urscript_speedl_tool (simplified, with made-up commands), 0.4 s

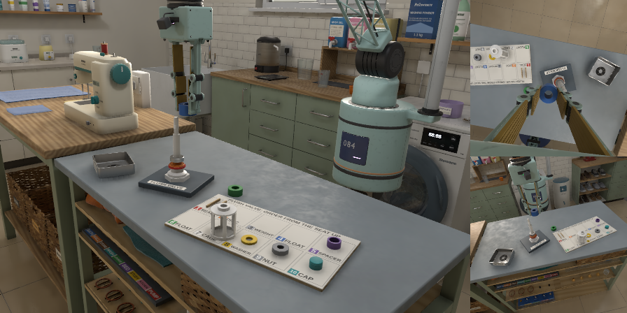R -120 227 1060, 1 100 -1, -70 2 72, 43. Camera 477, 1 33 94, 100 -3 0

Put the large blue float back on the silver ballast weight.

speedl(in_tool([0.004, 0.098, 0.024, 0.00, 0.00, 0.00]), a=5)
rq_move(201)
